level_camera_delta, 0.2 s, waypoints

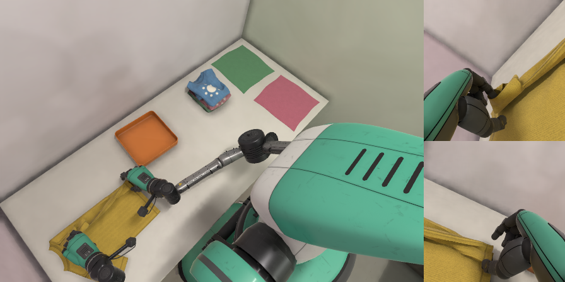R -232 951 299, -50 86 8, -65 -44 62, 24, tips 14 18 125, 15 71 125, 6 43 74, -10 40 66, -21 39 59. L -359 941 86, -51 85 13, 64 47 -61, 20, tips 15 -22 124, 15 -71 125, 7 -43 74, -10 -40 66, -21 -39 59. Base. Camera 992, 9 88 46, 100 -10 0

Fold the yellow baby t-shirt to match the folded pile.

R509483500496500497496t501503499i500500500m500500500r500500500l500501500 L507480497496499495499t500501500i500500500m500500500r500500500l501499499
